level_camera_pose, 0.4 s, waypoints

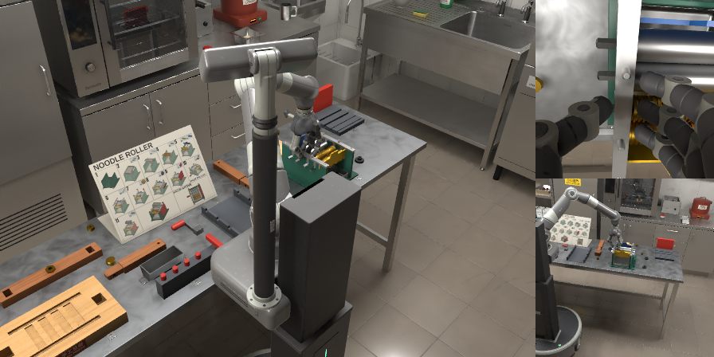R 155 1109 1699, 5 100 4, 72 -7 69, 24, tips 0 -25 176, 30 23 178, 0 23 178, -30 23 178. Base. Camera 2115, 0 59 81, 100 -1 0
R539777675505600504572493569024t500500500i500500500m500500500r500500500 B500500500

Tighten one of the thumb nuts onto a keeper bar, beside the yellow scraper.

R539770675505600504572493569025
